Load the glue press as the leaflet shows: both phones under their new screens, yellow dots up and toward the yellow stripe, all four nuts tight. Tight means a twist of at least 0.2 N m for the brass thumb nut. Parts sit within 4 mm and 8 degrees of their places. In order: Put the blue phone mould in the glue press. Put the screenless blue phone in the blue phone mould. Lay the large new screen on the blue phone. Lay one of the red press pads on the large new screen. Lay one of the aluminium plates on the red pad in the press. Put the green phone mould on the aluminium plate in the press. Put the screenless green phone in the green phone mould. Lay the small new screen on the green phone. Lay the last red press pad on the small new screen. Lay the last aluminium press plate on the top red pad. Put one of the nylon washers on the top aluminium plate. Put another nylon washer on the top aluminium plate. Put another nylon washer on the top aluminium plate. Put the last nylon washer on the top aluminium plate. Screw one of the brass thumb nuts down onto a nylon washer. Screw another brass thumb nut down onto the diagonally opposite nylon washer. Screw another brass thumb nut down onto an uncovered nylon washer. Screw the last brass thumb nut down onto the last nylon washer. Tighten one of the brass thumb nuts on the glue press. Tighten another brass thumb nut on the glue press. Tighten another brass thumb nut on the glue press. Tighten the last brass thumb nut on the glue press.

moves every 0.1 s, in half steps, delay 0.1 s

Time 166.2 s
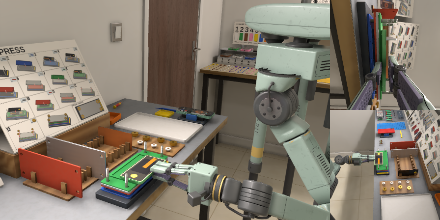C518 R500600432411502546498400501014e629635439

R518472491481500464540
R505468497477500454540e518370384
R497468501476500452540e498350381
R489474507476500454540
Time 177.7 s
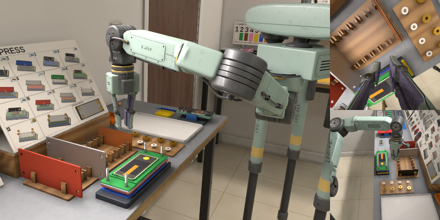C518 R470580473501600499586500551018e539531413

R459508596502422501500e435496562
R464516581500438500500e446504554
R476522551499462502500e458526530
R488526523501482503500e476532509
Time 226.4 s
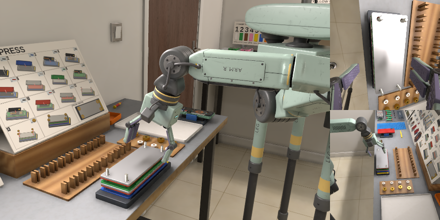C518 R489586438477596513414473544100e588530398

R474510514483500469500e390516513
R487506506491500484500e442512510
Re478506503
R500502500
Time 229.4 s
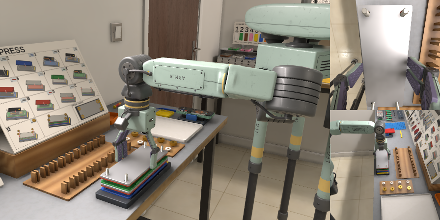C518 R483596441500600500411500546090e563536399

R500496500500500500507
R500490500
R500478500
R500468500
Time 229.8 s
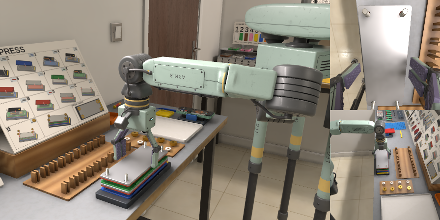C518 R483595441500600500411500546099e564535400

R500464500
R500470500
R500482500
R500492500
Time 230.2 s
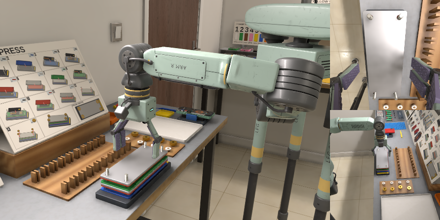C518 R483589441500600500411500546100e564532401

hold
hold
hold
R508496515500520500460
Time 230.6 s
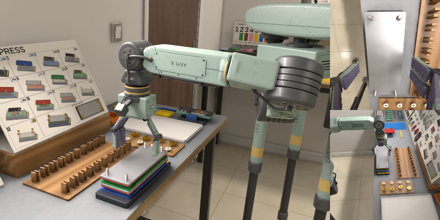C518 R483587441500600500411500546100e564532401

R518492535500542500460
R533492566500566500460
R543494591500584500460
R551498604500594500460e470522501
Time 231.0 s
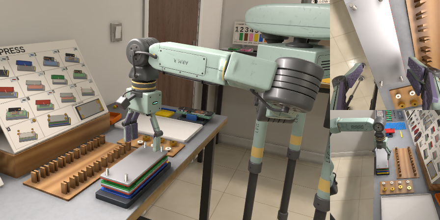C518 R487586449500600500427500568089e563533401

R555500607500598500460e459526503
R550510601500598500460
R551520600501598498466
R546538589501588498500
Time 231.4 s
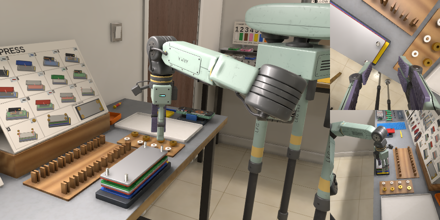C518 R499587473499600499498501600049e555537402

R536548575503576499500
R523546550503552499500
R513536525501526498500
R504520508
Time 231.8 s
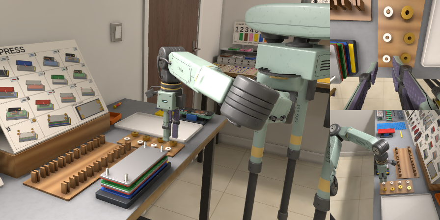C518 R506596487500600500545500590029e544543405

R501508503
R500500500502500501500
hold
hold
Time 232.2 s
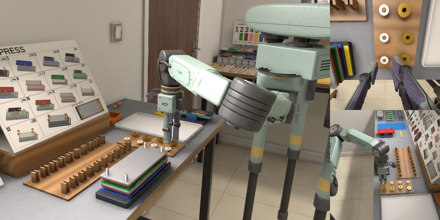C518 R506598487500600500546500589029e543545405

R498510499
R496520499
R496528499
R496530499
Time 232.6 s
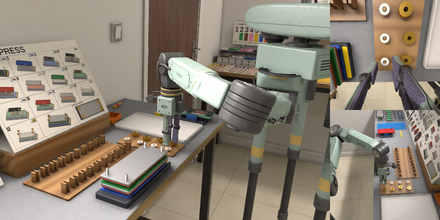C518 R506600487500600500546500589029e543546405

R498524499
R500514500
hold
R500502500
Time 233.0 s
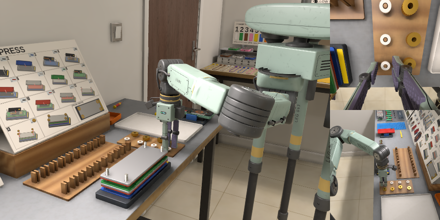C518 R506605487500600500546500589029e543548405

R500500500500500500483
hold
hold
hold
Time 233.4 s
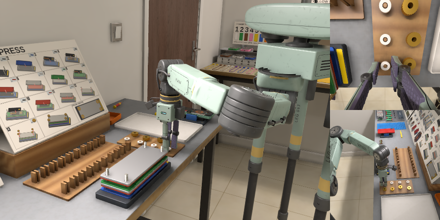C518 R506605487500600500546500589021e543548405

hold
hold
R500500500500500500493
R500500500500500500504
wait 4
R499484496
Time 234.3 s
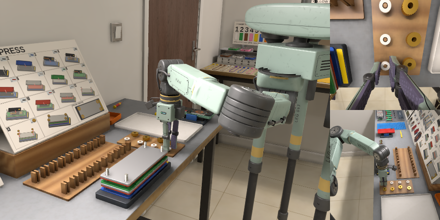C518 R506605487500600500546500589017e543548405

R498464489e510492497
R494440468e524488491
R487426445
R483428420
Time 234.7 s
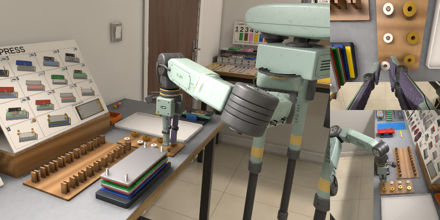C518 R505598484500600500546500589017e545546404

R481446407e575466477
R482472403e575474479
R487494413
R493510447
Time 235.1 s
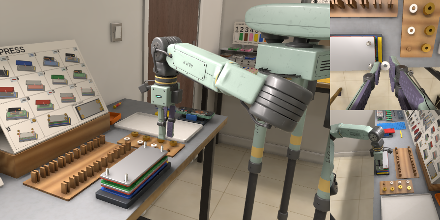C518 R501586466500600501546499589017e560542399

R496514475
hold
R500504500
hold
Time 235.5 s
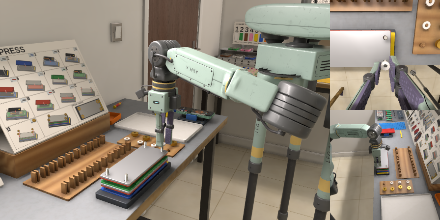C518 R500588459500600500546500589017e564544397

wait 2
R500502500
R500506500
R500510500
R500512500
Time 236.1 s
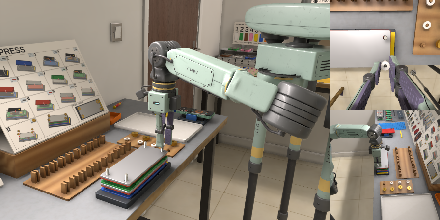C518 R500589459500600500546500589017e564544397

R500512500
R500512500
R500512500
R500510500
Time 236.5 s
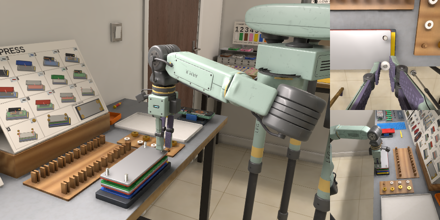C518 R500591459500600500546500589017e564546396

R500508500
R500506500
hold
hold
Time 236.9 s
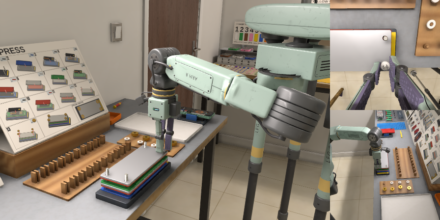C518 R500593459500600500546500589017e564546396

hold
R500500500500500500514
R500500500500500500511
hold
hold
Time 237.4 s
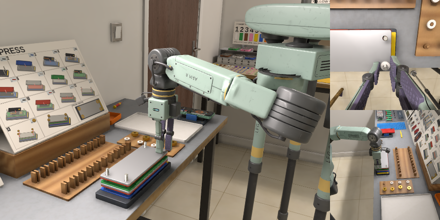C518 R500593459500600500546500589023e564546396

hold
hold
R500494500
R500478500
R501468504
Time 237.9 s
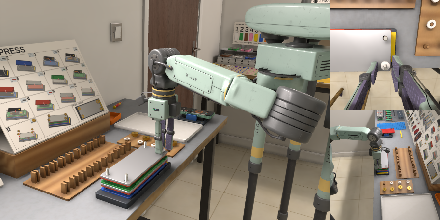C518 R500593459500600500546500589029e564546396

R501470517
R499478540
R497488571
R491500594
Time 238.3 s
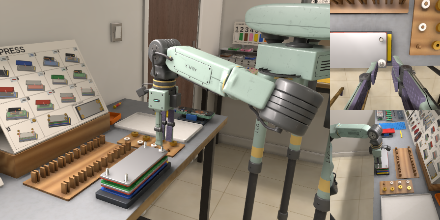C518 R500587463500600500546500589029e561542398

R483516606
R477530600
R474540588
R478544571
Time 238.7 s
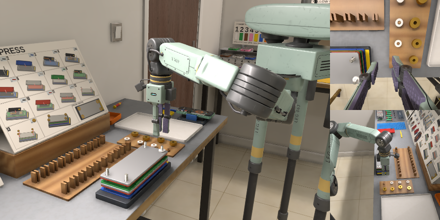C518 R497590483500600500546500589029e545537407

R486538542
R494528517
hold
hold
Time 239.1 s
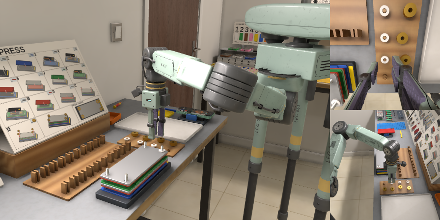C518 R494597493500600500546500589029e535538413

hold
R498508499
R498518499
R498528499
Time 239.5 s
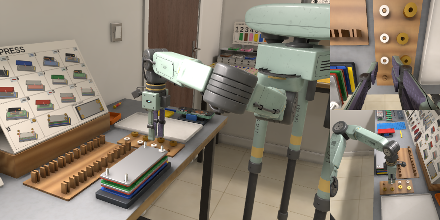C518 R494598493500600500546500589029e535539413

R499530497e495520496
R499524497
R500516500
hold
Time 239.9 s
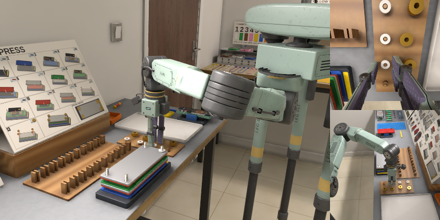C518 R494604493500600500546500589029e534542412

R500502500
hold
R500500500500500500484
hold
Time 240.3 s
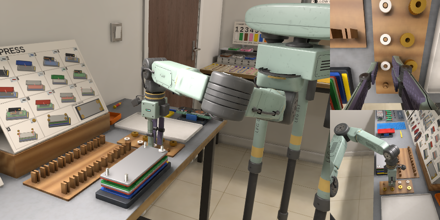C518 R494605493500600500546500589029e534542412

hold
hold
hold
hold
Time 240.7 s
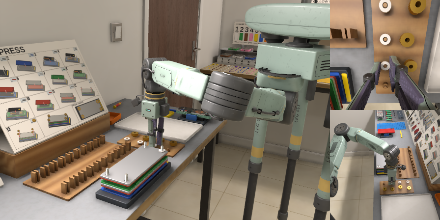C518 R494605493500600500546500589018e534542412

R500500500500500500493
R500500500500500500504
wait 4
R499482496
R498462489
R492438468
R487426445
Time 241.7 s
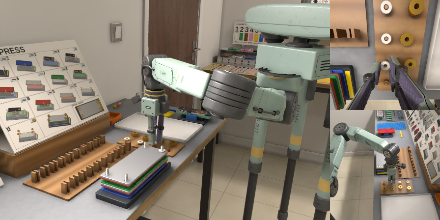C518 R493601492500600500546500589017e535541412

R483428420
R481448407
R481474407
R484496416
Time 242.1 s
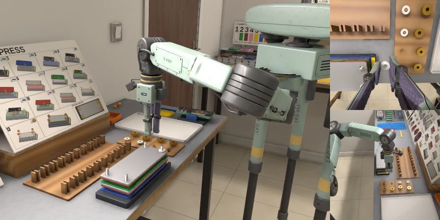C518 R491588480500600501546499589017e546538406

R491510446
R496514475
hold
hold
